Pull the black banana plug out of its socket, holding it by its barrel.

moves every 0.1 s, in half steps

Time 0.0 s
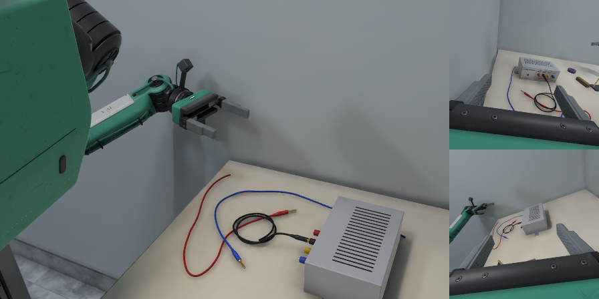C530 R520596315530516594591523466110e420630269 L497614473578511439439496421110e377629460

R498498500 L498498500500500500496
L501502490500502502500
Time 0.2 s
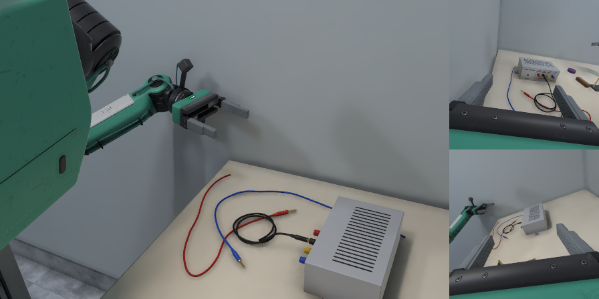C530 R520596315530516594591523466110e420630269 L497614473578512439439496421106e377629460

L507506473501506506485
L517512450501510510500
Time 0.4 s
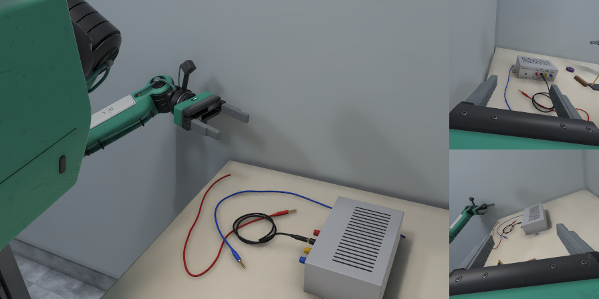C530 R520596315530516594591523466110e420630269 L499615469576514437437495423091e377629461

L525520427502514516486
L532526411504514520500
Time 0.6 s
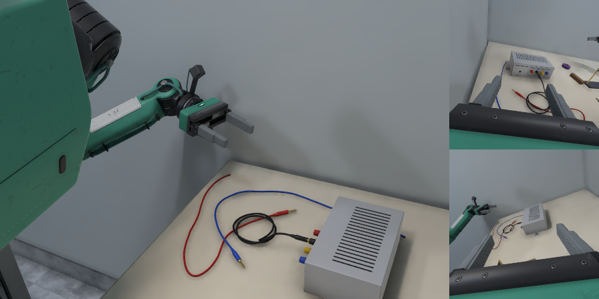C530 R520596315530516594591523466110e420630269 L501616463573517434434492425077e379630463

L533528400504514524485
L532532398504512524500e538518520
